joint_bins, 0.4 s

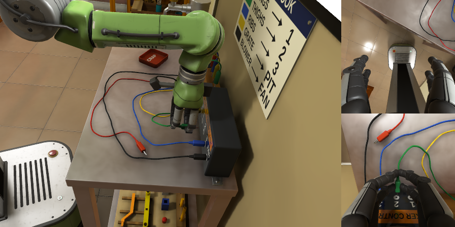R joints 24 15 21 57 142 116 49, 511 -389 64, -3 2 -100, 37 93 1, 0, tips 18 -4 146, 18 6 147, -18 9 146, -18 -12 146. L joints -29 -53 77 89 120 148 -121, 311 69 207, 0 0 -100, 0 -100 0, 126, tips 18 74 147, 18 -74 147, -18 -74 147, -18 74 147. Torso joints 809. Base. Camera 246 -793 539, 37 64 -68, 91 -41 11

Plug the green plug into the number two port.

129 131 124 124 132 121 131 0 128 128 128 128 128 128 128 128 128 128 128 128 128 128 128 128 128 128 128 255 128 128 128 128 128 128 128 128 128 128 128 128 128 128 128 128
